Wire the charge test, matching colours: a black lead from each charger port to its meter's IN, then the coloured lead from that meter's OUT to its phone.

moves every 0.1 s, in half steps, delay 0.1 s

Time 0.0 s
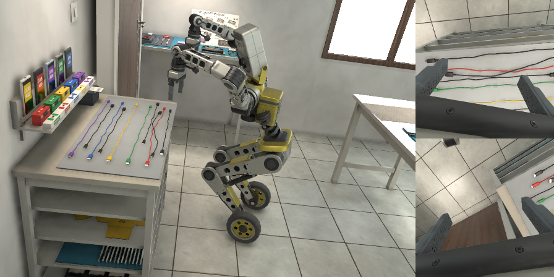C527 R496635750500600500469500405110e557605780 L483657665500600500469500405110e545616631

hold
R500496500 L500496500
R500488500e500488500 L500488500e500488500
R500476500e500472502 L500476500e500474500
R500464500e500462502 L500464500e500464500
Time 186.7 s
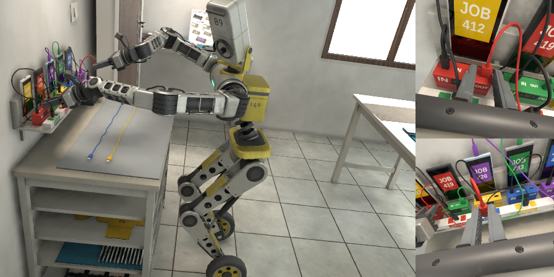C527 R399618620410543501501500600011e465595690 L367645570409542498498500600026e481616539

R501468587500518498500 L559480502e533480456
R500464593500518498500 L571484502500502500500e540488449
R500462595502520500500 L581492500500506500500e549490443
R500462597502520500500 L589498499500506500500
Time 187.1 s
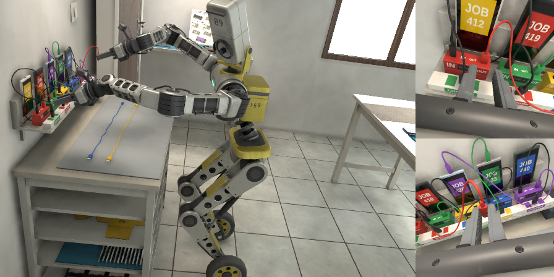C527 R399610640411543514515500599011e469591703 L381641570409542500499500600026e491612526

R491468591500520500500 L594506490500506500500
R475476581500520500500e515492528 L592508478500506500500
R457486566500520500500 L585512463500506498500
R437494549500520502500 L581512452500508498500
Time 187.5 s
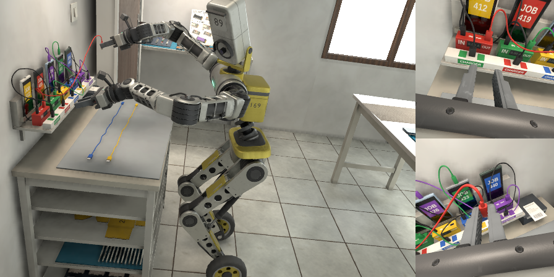C527 R395604660414543527530500595011e472590710 L402642567409542504504500600026e506614513

R437504533500516502500 L578514446500508500500e593514450
R452504518500510500500 L576514446500506500500e596510457
R471502511500506500500 L564510457500504498500
L544508470500504498500
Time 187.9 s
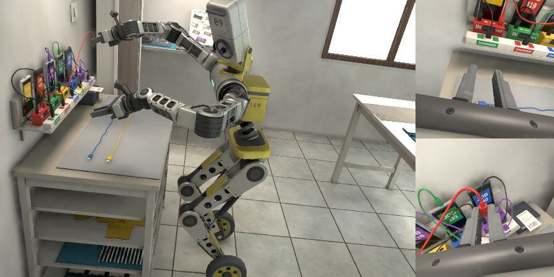C527 R384604666418544536540500592011e469591705 L419644555409542508509500600026e525617504

L523506482
R500500500 L509502492
hold
hold
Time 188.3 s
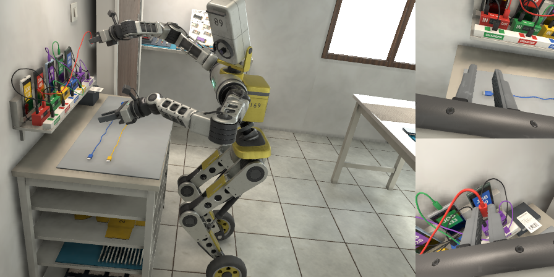C527 R383604667417543536540500591011e469591705 L423645552410542509510500599026e530618503

hold
B500500504
B500500515
B500500530
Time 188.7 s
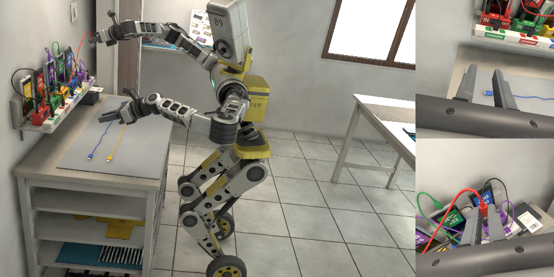C527 R382604665417543536540500592011e469591705 L424645551410543508509500600026e530618503

R499500496 L502500498 B500500545
R499500494 L504500497 B500500557
L502500498 B500500564
L502500498 B500500568
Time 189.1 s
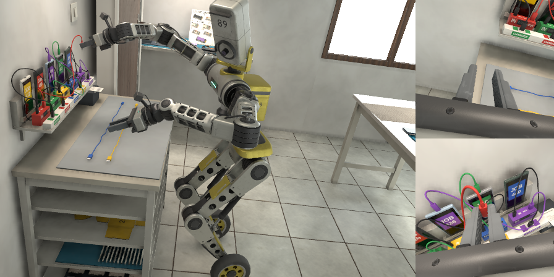C527 R379604639413543523526500597011e460591693 L438645533410543495494500600026e547618501

B500500568
L500500500 B500500564
B500500556
B500500544
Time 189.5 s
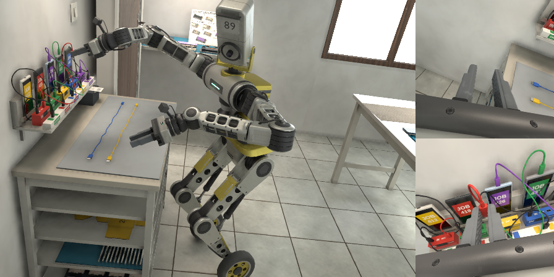C527 R382604600410543503504500600011e448591668 L463645510413542475472500596026e580618504

R500500502 L498500502 B500500530
B500500514
R499500504 L496500503
hold
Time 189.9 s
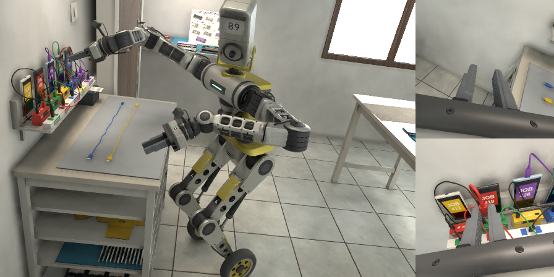C527 R384604591410543498498500600011e446591662 L470645505415542470467500594026e587618506

hold
hold
hold
R498500500
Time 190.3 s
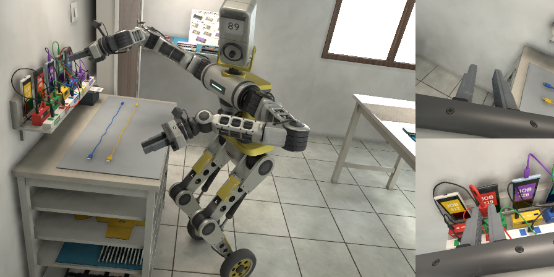C527 R384604592410543498498500600011e446591663 L469645505415542470467500594026e586618506

R484500501 L500500500
R464500502
R436502503
R411500503
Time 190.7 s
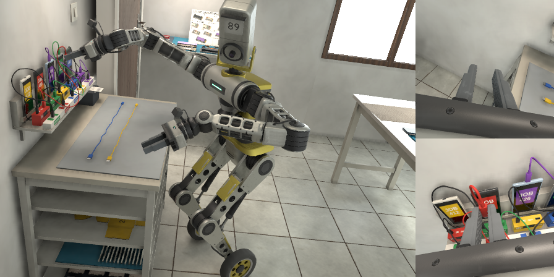C527 R376604592410543498498500600011e446593661 L469645505415542470467500594026e586618506

R401500505500502502500
R405500504
R427498502
R454498502
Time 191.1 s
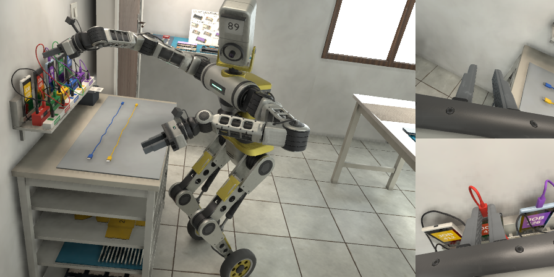C527 R357604593410543500499500600011e447598651 L469645505415543470467500594026e586618506

R478498502
hold
hold
R499512494
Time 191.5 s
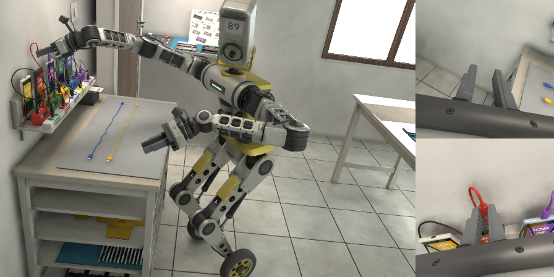C527 R354604593410543499499500600011e447598648 L469645505415542470467500594026e586618506

R500522488498502500500
R500530486
R500532490500502502500
R501528494
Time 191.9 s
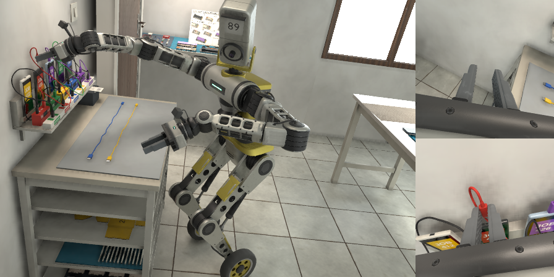C527 R354609591409542500500500600011e447600647 L469645505415542470467500594026e586618506

R500522498
R500518500
R500516500500500498500
R500518502
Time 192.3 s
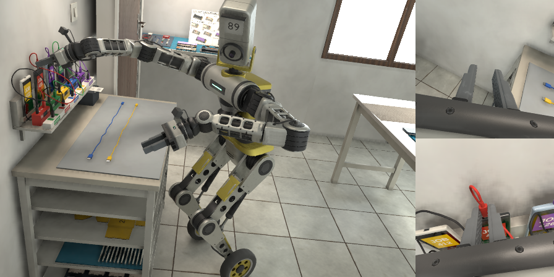C527 R354614590409542500500500600011e446603648 L469645505415542470467500594026e586618506

R500524502
R500532502501500494500
R502540500
R502546500502500489500
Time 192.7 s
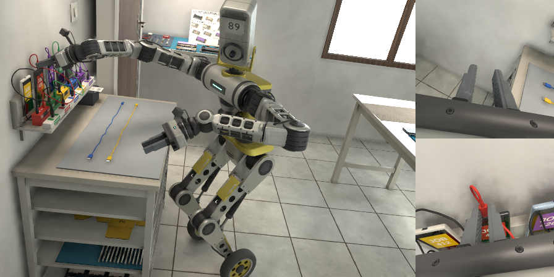C527 R354615591408540500500501600011e445603649 L470645505414542470467500594026e586618506

R502550500502500487500
hold
R500542500
R500530500502502487500
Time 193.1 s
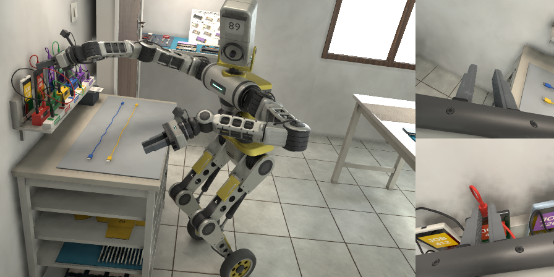C527 R354615591408539499500501600012e445604649 L470645505414542470467500594026e586618506

R500518500500502490500
R500510500501500492500
R500502500501500496500
hold
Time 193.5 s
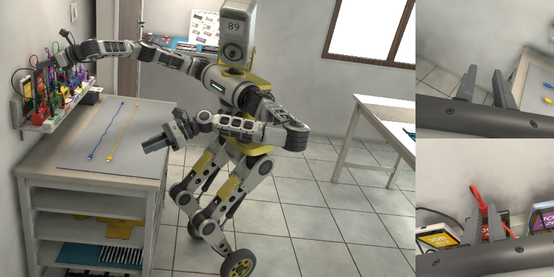C527 R354615591409541500500500600012e445603649 L469645505415542470467500594026e586618506

hold
R500504500499500496500
R500510500
R500518500499502496500
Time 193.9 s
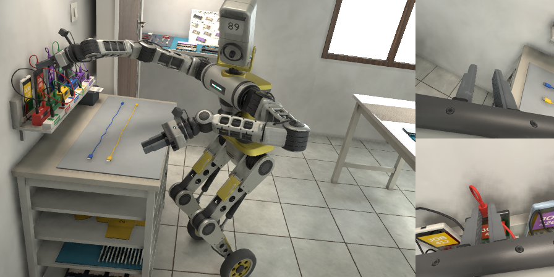C527 R354615591409542500500500600012e445603648 L469645505415542470467500594026e586618506

R500526500501502494500
R500534500501500492500
R502540500
hold
